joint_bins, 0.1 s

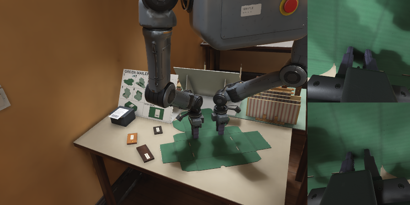R joints 6 5 -42 61 -16 -61 -33, 326 -57 795, 1 0 -100, 100 -1 1, 25. L joints 4 7 -39 64 -16 -62 -37, 327 83 795, 0 0 -100, -100 1 0, 25. Torso joints 692. Base. Camera -652 327 1565, 88 -4 -48, -10 -99 -11

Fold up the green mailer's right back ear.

126 129 127 131 128 128 129 67 127 128 127 130 129 128 129 68 128 128 128 128
